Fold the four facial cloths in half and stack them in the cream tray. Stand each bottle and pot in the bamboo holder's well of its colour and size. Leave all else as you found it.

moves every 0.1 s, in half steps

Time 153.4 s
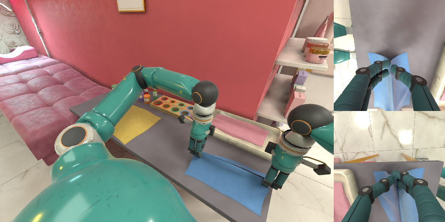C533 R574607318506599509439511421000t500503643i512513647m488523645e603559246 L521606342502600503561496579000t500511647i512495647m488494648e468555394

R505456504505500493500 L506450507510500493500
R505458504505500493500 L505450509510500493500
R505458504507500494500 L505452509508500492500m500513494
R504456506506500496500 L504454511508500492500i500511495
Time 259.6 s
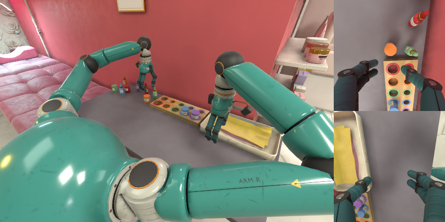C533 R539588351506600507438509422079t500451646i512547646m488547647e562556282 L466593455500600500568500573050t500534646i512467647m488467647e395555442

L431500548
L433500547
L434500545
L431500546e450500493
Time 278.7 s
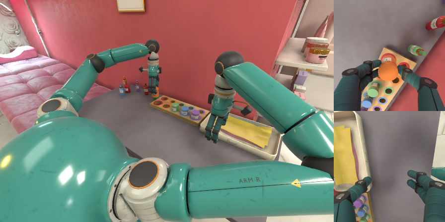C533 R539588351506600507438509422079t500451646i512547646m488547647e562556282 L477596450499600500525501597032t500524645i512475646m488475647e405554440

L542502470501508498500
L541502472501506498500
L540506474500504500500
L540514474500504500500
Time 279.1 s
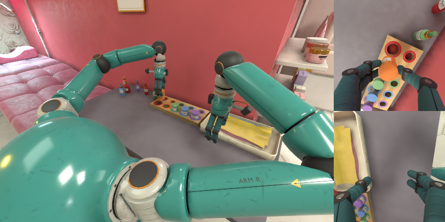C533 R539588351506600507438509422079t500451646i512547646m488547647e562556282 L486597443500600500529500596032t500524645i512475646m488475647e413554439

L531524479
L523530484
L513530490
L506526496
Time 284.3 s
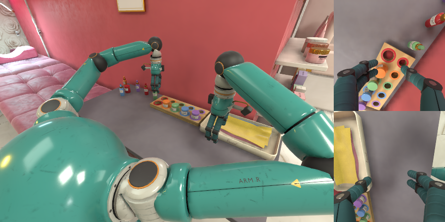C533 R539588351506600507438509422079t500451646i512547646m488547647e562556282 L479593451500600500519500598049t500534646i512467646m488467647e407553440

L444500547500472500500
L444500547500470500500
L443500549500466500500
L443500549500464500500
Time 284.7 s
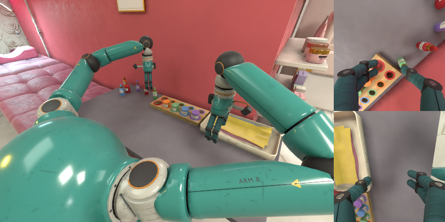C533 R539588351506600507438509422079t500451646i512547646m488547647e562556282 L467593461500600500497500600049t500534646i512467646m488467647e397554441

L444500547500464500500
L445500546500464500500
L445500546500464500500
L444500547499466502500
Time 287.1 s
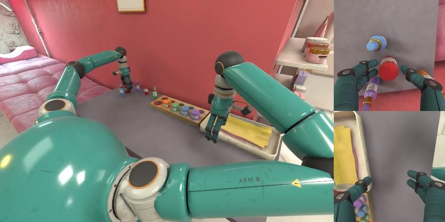C533 R539588351506600507438509422079t500451646i512547646m488547647e562556282 L422613500500600500435500576049t500534646i512467646m488467647e375563442

hold
Lt500496500i500504500m500504500
Lt500495500m500505500
Lt500495500i500505500m500505500
Lt500495500i500504500m500505500
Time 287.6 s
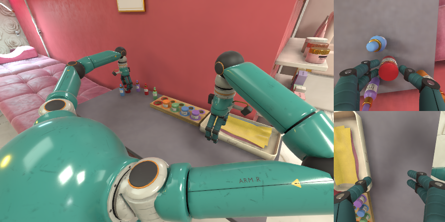C533 R539588351506600507438509422079t500451646i512547646m488547647e562556282 L422613500500600500435500576040t500529646i512472646m488472647e375563442

Lt500495500i500504500m500505500
Lt500495500i500504500m500505500
Lt500498500i500504500m500501500
Lt500500499i500501501
Lt500496499i500501500m500504499
Lt500492498i500504499m500507498
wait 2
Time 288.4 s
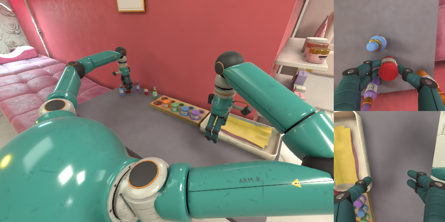C533 R539588351506600507438509422079t500451646i512547646m488547647e562556282 L422613500501600500435500576033t500525646i512475647m488474647e375563442

L500492500i500504499
L500486500
L500478500
L500472500
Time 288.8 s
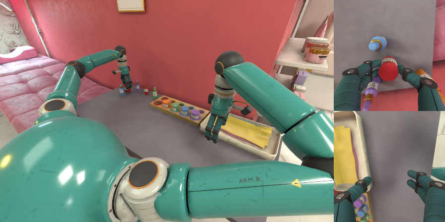C533 R539588351506600507438509422079t500451646i512547646m488547647e562556282 L422611500500600500435500576033t500525646i512475647m488474647e376562442

L500466500
L501462498t500492498i500505499m500507499
L503454497t500491497i500506498m500508498
L508452492500502500500
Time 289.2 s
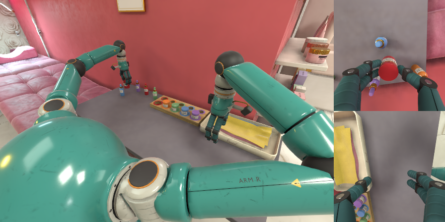C533 R539588351506600507438509422079t500451646i512547646m488547647e562556282 L422604500500600500435500576033t500525646i512475647m488474647e377559441

L519452482499508502500
L530458472499512502500e511478494
L540472463500516500500
L543486458500520500500
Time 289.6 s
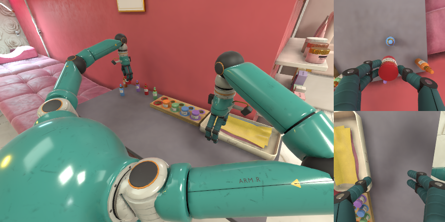C533 R539588351506600507438509422079t500451646i512547646m488547647e562556282 L427594495500600500441500580033t500525645i512476646m488474647e379556441

L546494455500524500500
L546498455498526499500
L548500456498528499500
L548502456500530500500
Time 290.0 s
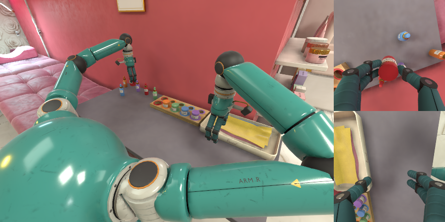C533 R539588351506600507438509422079t500451646i512547646m488547647e562556282 L438593484500600500459500591033t500525645i512476646m488474647e381555441

L549500454500532500500
L546500455498532499500
L548500456498532499500
L550502456500532500500e524490500
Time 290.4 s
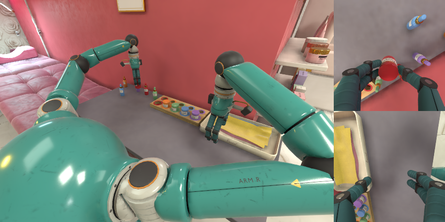C533 R539588351506600507438509422079t500451646i512547646m488547647e562556282 L448593474500600500481500598033t500525645i512476646m488474647e384555441

L550502456500530500500e528494501
L551500459498528499500e530494500
L551502459498526499500e532498501
L551500459500524500500
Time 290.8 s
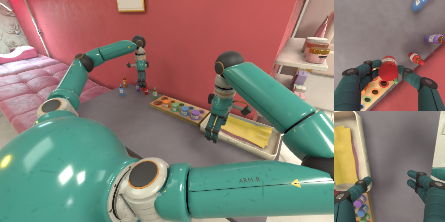C533 R539588351506600507438509422079t500451646i512547646m488547647e562556282 L459593465500600499503501600032t500525645i512476646m488474647e391554441

L551502459500520500500
L550502461500516500500
L550504461501512498500
L549506463501506498500
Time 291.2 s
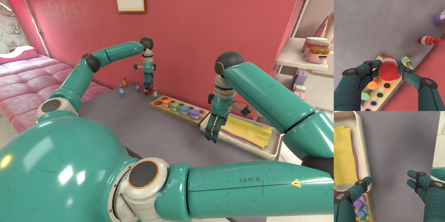C533 R539588351506600507438509422079t500451646i512547646m488547647e562556282 L470594456500600500516500599032t500525645i512476646m488474647e399554441

L543514467
L537522470
L527530479
L517532486
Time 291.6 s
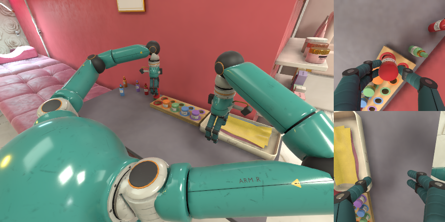C533 R539588351506600507438509422079t500451646i512547646m488547647e562556282 L477598451500600500516500599032t500525645i512476646m488474647e405555441

L510532493
L503528497
L501522498
L500516500
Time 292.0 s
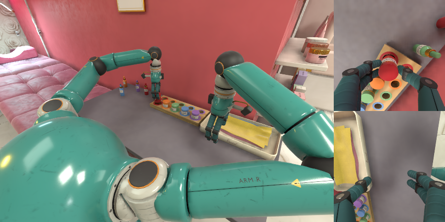C533 R539588351506600507438509422079t500451646i512547646m488547647e562556282 L479605449500600500516500599032t500525645i512476646m488474647e405558442

L500510500
hold
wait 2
L500500500
L502502501
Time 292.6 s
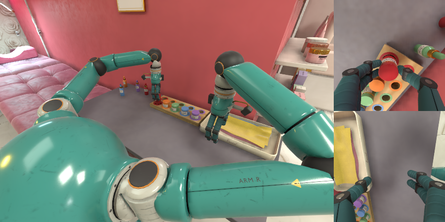C533 R539588351506600507438509422079t500451646i512547646m488547647e562556282 L479606449500600500516500599032t500525645i512476646m488474647e405558442

L502506501
L500508500
L500508500
L500508500
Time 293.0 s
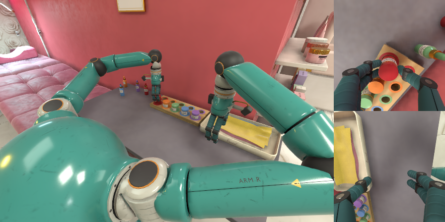C533 R539588351506600507438509422079t500451646i512547646m488547647e562556282 L479608449500600500516500599032t500525645i512476646m488474647e405559442

L500510500
L500510500
L498510499
L498510499
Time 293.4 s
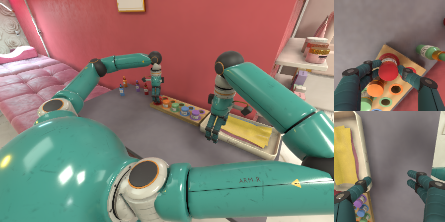C533 R539588351506600507438509422079t500451646i512547646m488547647e562556282 L479610449500600500516500599032t500525645i512476646m488474647e405560442

L500510500e503494499
L500508500e503494499
L500504500500502500500
L500504500
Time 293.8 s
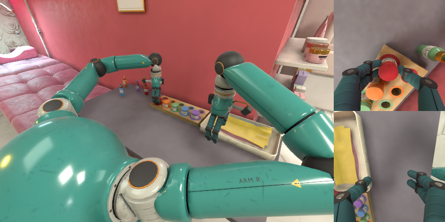C533 R539588351506600507438509422079t500451646i512547646m488547647e562556282 L479612449500600500517500599032t500525645i512476646m488475647e405560442

L500502500
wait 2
Lt500496499i500503499m500504499
Lt500499500i500500501m500500501
Lt500501500i500498500m500498500
Lt500503500i500497500m500497500
Lt500504500i500496500m500496500
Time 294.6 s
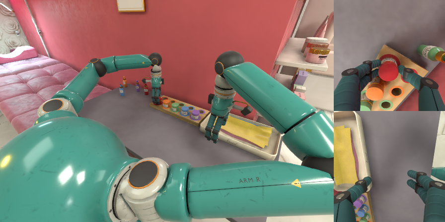C533 R539588351506600507438509422079t500451646i512547646m488547647e562556282 L479612449500600500517500599036t500527645i512474646m488473647e405560442

Lt500507500i500493500m500494500
Li500495500
hold
hold
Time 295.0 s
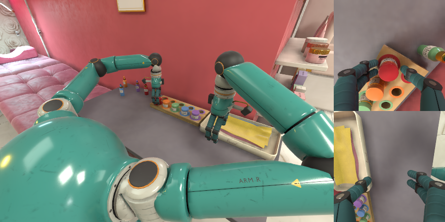C533 R539588351506600507438509422079t500451646i512547646m488547647e562556282 L479612449500600500517500599048t500533645i512468646m488467647e405560442

Li500499500
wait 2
L500494500
L500486500
L500480500
L500474500
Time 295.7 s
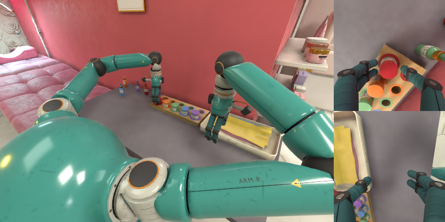C533 R539588351506600507438509422079t500451646i512547646m488547647e562556282 L479609449500600500517500599049t500534645i512467646m488467647e405559442

L500468500
L500462500
L500458500
L500452500
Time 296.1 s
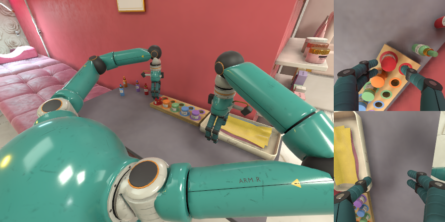C533 R539588351506600507438509422079t500451646i512547646m488547647e562556282 L479602449500600500517500599049t500534645i512467646m488467647e406556441

L495448507500498500500
L489448515500496500500
L478460530501492498500
L468474543502488496500
